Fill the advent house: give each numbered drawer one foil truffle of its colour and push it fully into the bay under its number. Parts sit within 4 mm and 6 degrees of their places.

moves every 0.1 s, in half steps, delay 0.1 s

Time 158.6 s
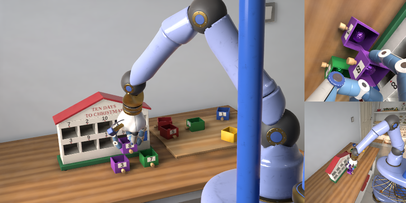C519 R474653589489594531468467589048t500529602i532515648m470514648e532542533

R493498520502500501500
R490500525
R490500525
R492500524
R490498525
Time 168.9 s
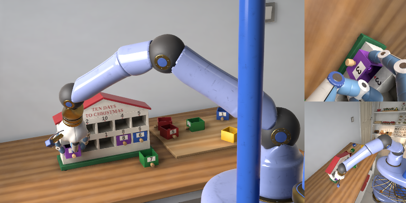C519 R427654584484588544469453583048t500529602i530515648m469515648e505564527

hold
hold
Ri510506500m490506500
hold
Ri510506500m490506500
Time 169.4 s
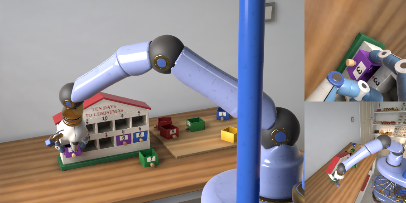C519 R427654585484588544469453583054t500529602i534517649m466517648e505564527

Ri505503499m496503499
Ri500501499m501501499
Ri497500499m503501499
Ri497500499
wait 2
R510502475
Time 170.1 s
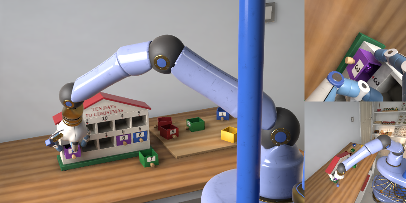C519 R427654585484588544469453583061t500529602i537521647m462522647e505564527

R523506450
R540520448
R551534466
R549530492498502499500
R540514513
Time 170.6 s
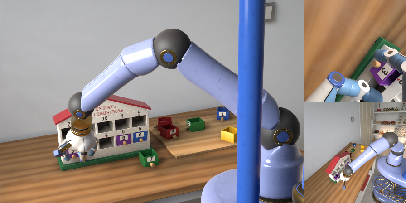C519 R436659575484588544469453583061t500529602i537521647m462522647e509559520

R521502521
R503498520
R495496516
R495496514
R494496518
